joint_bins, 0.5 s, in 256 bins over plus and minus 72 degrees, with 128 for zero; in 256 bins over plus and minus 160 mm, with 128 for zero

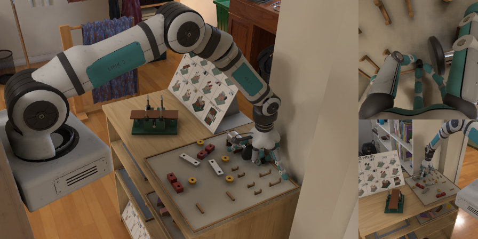R joints 13 66 73 6 33 -27, 716 -135 28, 15 2 -99, 98 15 15, 23, tips 0 -19 146, 111 -36 131, 11 16 146, -11 16 146, -107 -35 135. Torso joints 742. Base. Camera -127 -704 842, 53 64 -55, 77 -64 -1

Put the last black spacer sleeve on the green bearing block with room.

127 130 122 122 138 136 38 128 128 128 128 128 128 128 128 128 128 128 128 128 128 128 128 128 128 128
